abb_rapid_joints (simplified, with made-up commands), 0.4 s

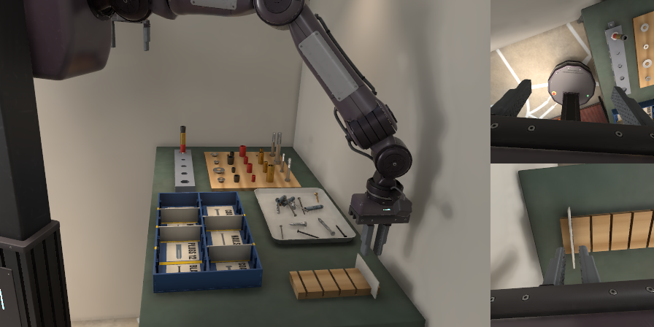R joints 20 94 -119 54 12 39 73, 30 -772 93, 0 0 -100, -40 92 0, 18. L joints 122 12 -114 85 -76 32 161, 510 35 396, 0 0 -100, 0 -100 0, 110. Torso joints 917. Base. Camera -765 -666 571, 90 20 -37, 24 -97 6
T_ROB_R: MoveAbsJ [19.6,93.6,-118.9,53.6,12.3,39.2,72.6], v10, fine, tool0;
T_ROB_R: g_MoveTo 18.0;
T_ROB_L: MoveAbsJ [121.9,11.8,-114.3,85.2,-75.8,32.5,160.8], v10, fine, tool0;
T_ROB_L: g_MoveTo 110.0;
Set_torso [916.8];
Set_base [0.0,0.0,0.0];

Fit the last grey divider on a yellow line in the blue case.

T_ROB_R: MoveAbsJ [15.2,86.3,-123.4,45.5,23.6,38.4,83.9], v100, fine, tool0;
T_ROB_L: MoveAbsJ [121.9,11.7,-114.3,85.1,-75.8,32.5,160.8], v10, fine, tool0;
Set_base [0.0,0.1,0.0];
